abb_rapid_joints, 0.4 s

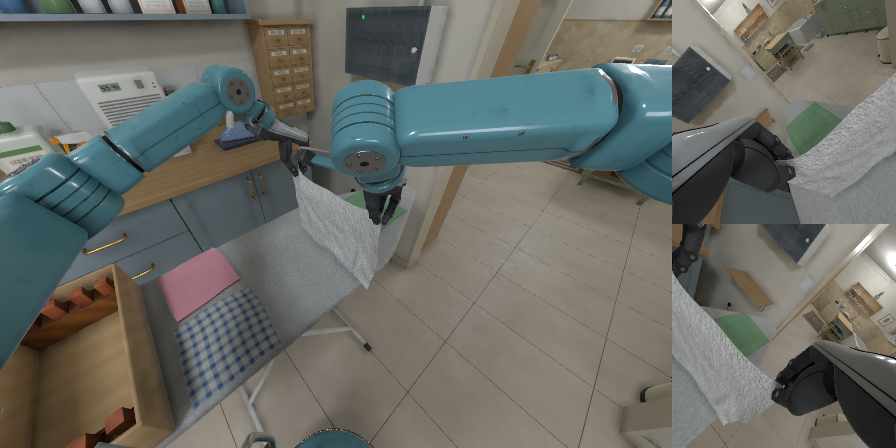R joints 115 12 -96 105 76 -104 120, 463 -40 1117, 0 0 -100, 85 -53 0, 0, tips 16 44 123, 22 54 125, 4 52 124. L joints 92 31 -69 71 82 -70 -3, 629 156 1109, 0 0 -100, -77 64 0, 0, tips 14 -43 123, 22 -53 125, 4 -51 123. Torso joints 336. Base. Head 6 43. Camera 140 8 1397, 73 7 -68, 10 -99 0
T_ROB_R: MoveAbsJ [115.2,11.9,-95.6,104.5,76.3,-104.0,120.5], vmax, fine, tool0;
T_ROB_R: g_MoveTo 0.0;
T_ROB_R: Set_thumb [16.4,43.5,122.5];
T_ROB_R: Set_index [22.2,53.7,124.9];
T_ROB_R: Set_middle [4.5,51.8,123.7];
T_ROB_L: MoveAbsJ [92.0,31.4,-68.5,70.7,81.9,-70.0,-2.6], vmax, fine, tool0;
T_ROB_L: g_MoveTo 0.0;
T_ROB_L: Set_thumb [14.3,-43.2,122.7];
T_ROB_L: Set_index [22.2,-53.4,125.1];
T_ROB_L: Set_middle [4.0,-51.0,123.1];
Set_torso [336.3];
Set_base [0.0,0.0,0.0];
Set_head [5.8,43.1];

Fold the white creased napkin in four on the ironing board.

T_ROB_R: MoveAbsJ [115.6,7.4,-98.8,107.2,78.1,-102.4,128.3], vmax, fine, tool0;
T_ROB_R: Set_thumb [17.3,56.5,116.8];
T_ROB_R: Set_index [19.9,42.4,120.4];
T_ROB_R: Set_middle [4.7,48.3,122.0];
T_ROB_L: MoveAbsJ [88.0,38.4,-68.2,80.2,81.6,-68.3,-1.0], vmax, fine, tool0;
T_ROB_L: Set_thumb [17.4,-58.3,116.3];
T_ROB_L: Set_index [20.4,-41.7,120.2];
T_ROB_L: Set_middle [4.1,-49.0,122.1];
Set_torso [334.5];
